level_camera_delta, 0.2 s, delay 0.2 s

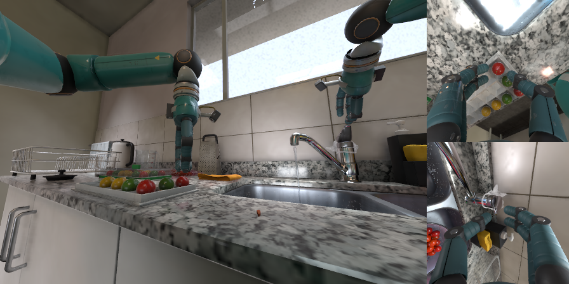R 401 -145 409, 40 57 72, 28 -82 49, 21, tips 0 -20 145, 12 19 147, -12 19 147. L -62 0 312, 0 100 0, 26 0 -97, 31, tips 0 25 146, 12 -23 147, -12 -24 147. Base. Head 29 -9. Camera 228, 0 -15 99, 100 0 0

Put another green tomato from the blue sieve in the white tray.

R500500500500500500501t500500500i500500500m500500500 L546489515499470497499t500500500i500500500 B500500500
